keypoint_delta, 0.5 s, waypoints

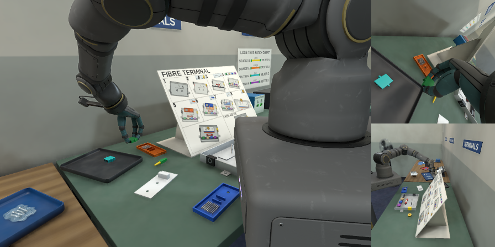R -177 210 614, -1 100 1, 53 0 85, 21, tips 12 22 105, 21 55 105, 5 56 105. Base. Camera 292, -1 27 96, 100 5 0

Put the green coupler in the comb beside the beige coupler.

R613500466500500527505500475t503517495i498491498m500493498 B500500500
